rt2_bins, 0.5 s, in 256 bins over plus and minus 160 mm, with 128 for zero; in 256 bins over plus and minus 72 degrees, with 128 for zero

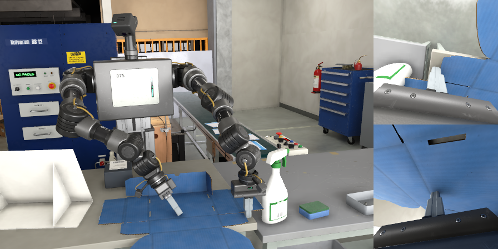R 605 73 58, 33 47 -82, -94 14 -31, 0. L 685 303 52, 0 0 -100, -14 -99 0, 0. Base. Camera 1646 -158 626, -94 25 -23, 26 97 -3

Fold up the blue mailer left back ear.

0 128 128 128 128 128 128 255 128 124 150 128 128 128 255 128 128 128
